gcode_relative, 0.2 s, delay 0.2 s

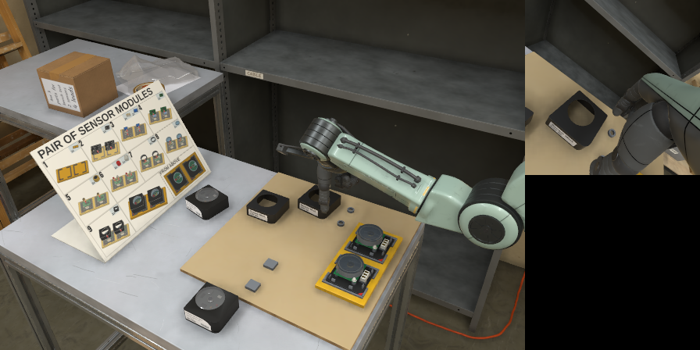R 606 -263 81, -1 0 -100, -20 -98 0, 54, tips 20 6 149, 20 106 151, 8 52 89, -13 48 78. Base. Camera 416 696 829, 30 -76 -58, -94 -34 -3

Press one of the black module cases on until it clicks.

G91 G1 X13.4 Y-10.2 Z-7.1 A-0.2 B-0.3 C-2.7 S61.8
